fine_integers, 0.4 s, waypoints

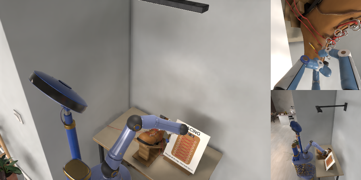R 547 -81 1022, 36 68 -64, -6 70 71, 23, tips 0 27 98, 14 8 132, -14 8 133. Base. Camera -517 -618 2174, 65 50 -57, 62 -79 2
54737,-8117,102210,1265,25521,10911,2306,0,2705,9811,1369,767,13248,-1368,801,13259,0,0,0

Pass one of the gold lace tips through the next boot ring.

55418,-7167,99670,-212,24531,16832,2267,0,2671,9787,1374,773,13222,-1390,827,13241,0,-1,0
